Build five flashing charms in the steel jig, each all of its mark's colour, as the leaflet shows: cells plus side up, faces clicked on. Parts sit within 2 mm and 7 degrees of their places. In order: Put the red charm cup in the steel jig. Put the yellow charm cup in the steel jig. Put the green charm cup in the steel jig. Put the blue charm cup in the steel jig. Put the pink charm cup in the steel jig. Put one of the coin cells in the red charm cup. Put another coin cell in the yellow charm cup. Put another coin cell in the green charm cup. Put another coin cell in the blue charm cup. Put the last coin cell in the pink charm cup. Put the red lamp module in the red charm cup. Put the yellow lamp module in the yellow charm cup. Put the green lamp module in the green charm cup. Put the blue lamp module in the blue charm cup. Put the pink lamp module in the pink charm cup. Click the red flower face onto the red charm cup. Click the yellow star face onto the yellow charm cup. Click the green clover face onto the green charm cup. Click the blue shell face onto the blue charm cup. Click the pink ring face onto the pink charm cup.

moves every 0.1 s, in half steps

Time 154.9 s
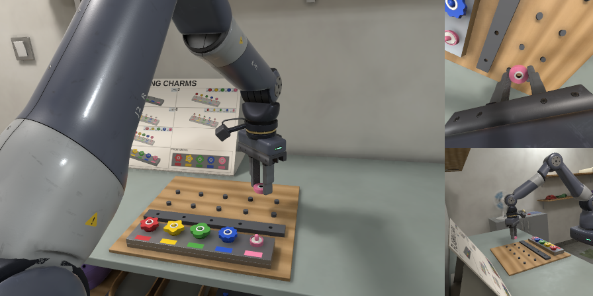C521 R515594407500600501449499586034e483486346

R482490406498472501500
R482498403498472501500
R482500403500472500500
R483504410500472500500
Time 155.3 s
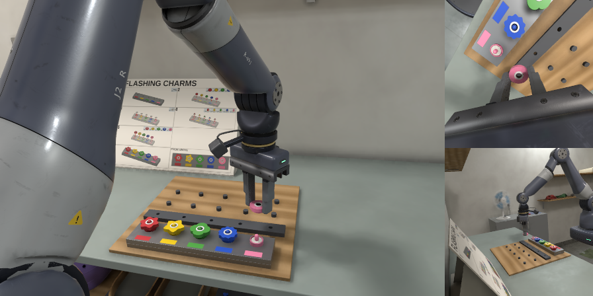C521 R511593385499600501430499572034e479476333

R485506419499472498500
R490514441497476500500
R494518464498482501500
R496514483500490500500
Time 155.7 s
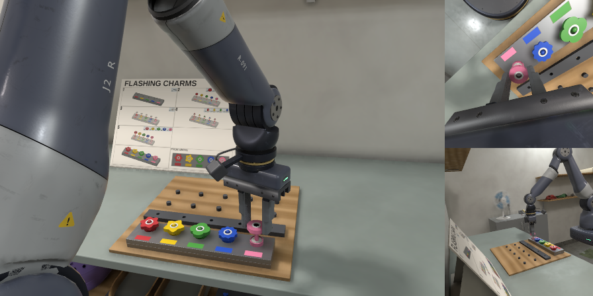C521 R509596373499600500420499559034e478473328

hold
R500500500500500500500
hold
R502500499
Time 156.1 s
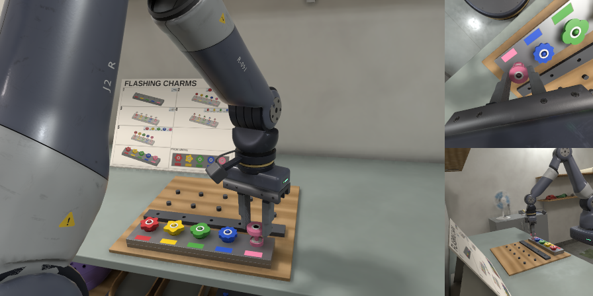C521 R509596373499600500419500559034e478473328

R502504499
R502512499
R500516500
R500518500
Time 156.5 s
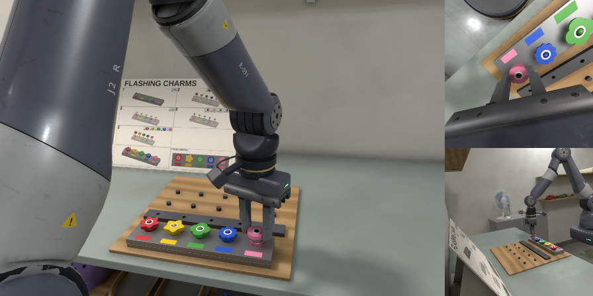C521 R509599373499600500419500559034e479474329

R500514500
R500512497
hold
hold
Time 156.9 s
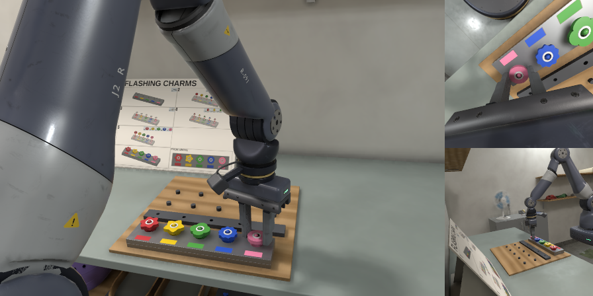C521 R509601373499600500419500559034e480475331

R500500500
hold
hold
R500506500
R500514500
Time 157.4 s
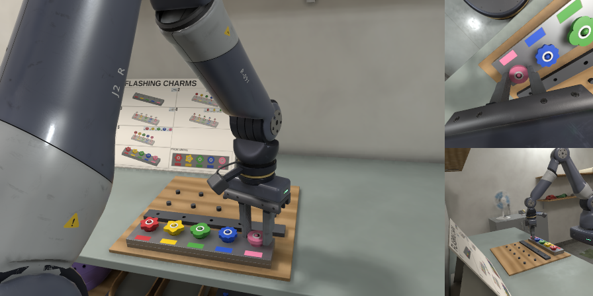C521 R509601373499600500419500559034e481475331

R500518500
R499524498
hold
hold
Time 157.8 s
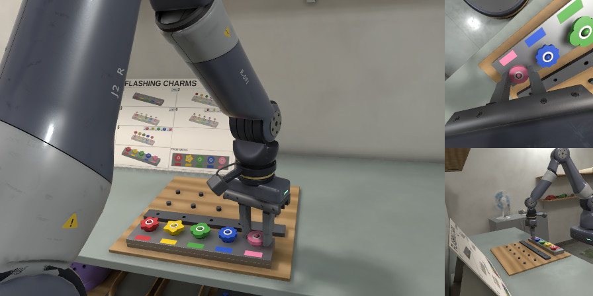C521 R509602373500600500419500559034e481475331

R500512500
R499502498
R499494498
R500490497
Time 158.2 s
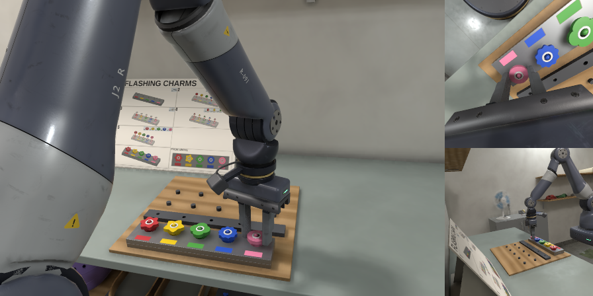C521 R509601373499600500419500559034e480475331

R502490499
hold
hold
hold
R499504498
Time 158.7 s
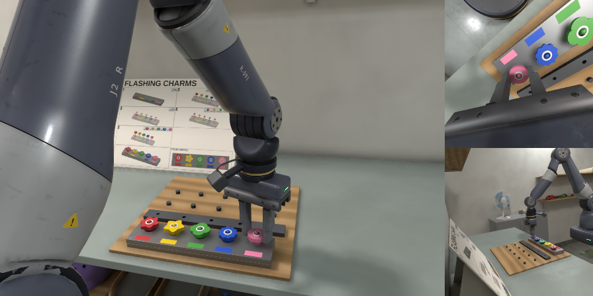C521 R509600373499600500419500559034e480474330

R497510500
hold
hold
hold
R500500500500500500510
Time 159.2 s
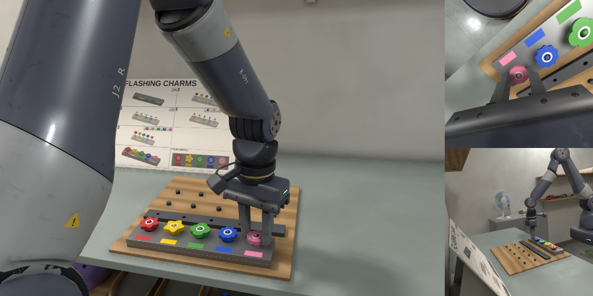C521 R509602373499600500419500559034e480475331

R500500500500500500508
hold
hold
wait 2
R500484497
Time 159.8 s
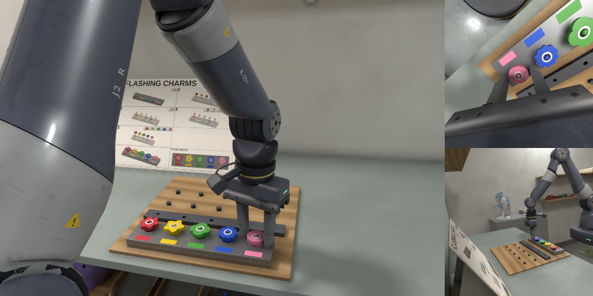C521 R509602374499600500419500559042e480475331

R499468498500498500500
R494450499500492500500
R493442504500486500500
R494458502500488500500
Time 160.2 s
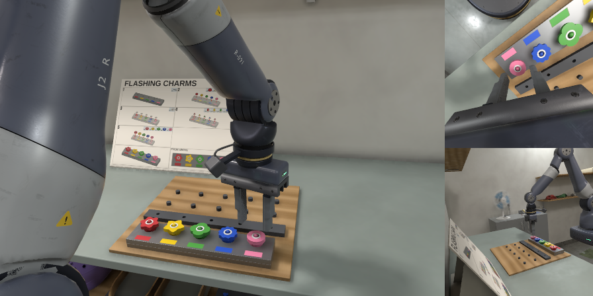C521 R508592374499600500416500554042e476471325

hold
hold
hold
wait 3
R502500499
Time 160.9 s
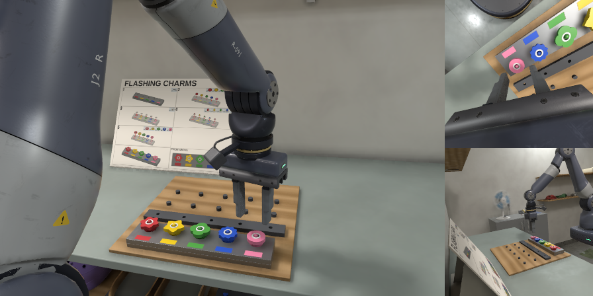C521 R508590374499600500415500553042e475470325

hold
hold
hold
R488460507500492500540
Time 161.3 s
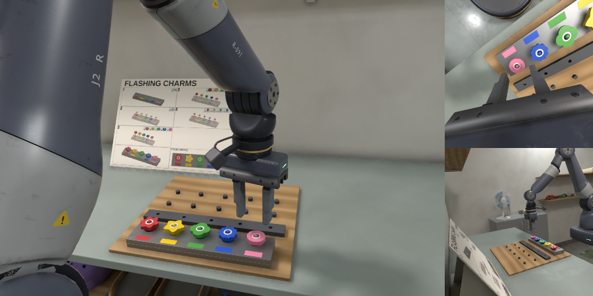C521 R508590374499600500415500553042e476470325

R473420514500484500540
R460406520500480500540
R453414525500480500540
R450426531500480500540
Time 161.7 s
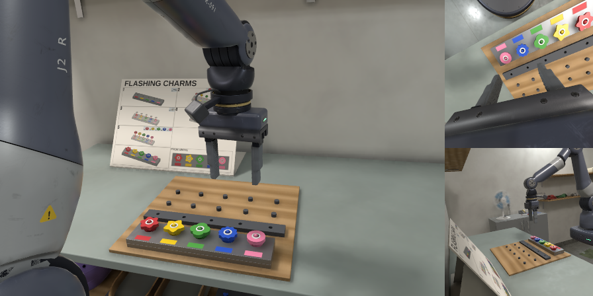C521 R499570380500600500408500539074e467466317

R450438528500480500540
R458452524500482500500
R468468518500486500500
R482484510
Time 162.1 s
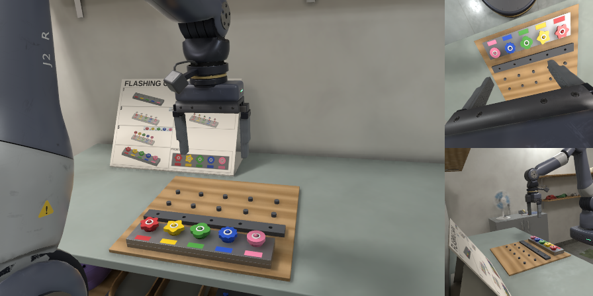C521 R490561385500600500404500527109e462464314

hold
R502500499
hold
hold
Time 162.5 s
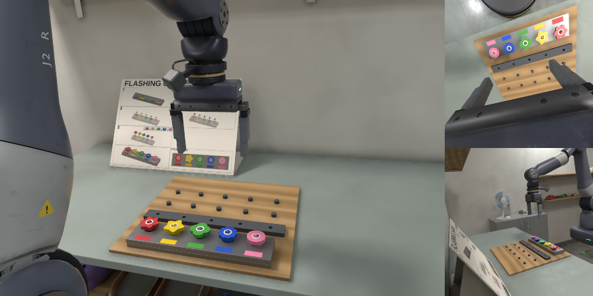C521 R490561385500600500404500527109e462464314

hold
hold
hold
hold
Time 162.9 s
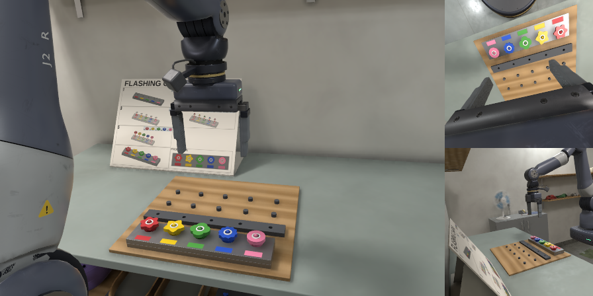C521 R490561385500600500404500527109e462464314

hold
hold
hold
hold
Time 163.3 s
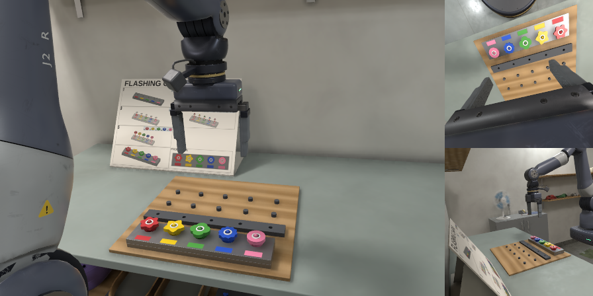C521 R490561385500600500404500527109e462464314

done
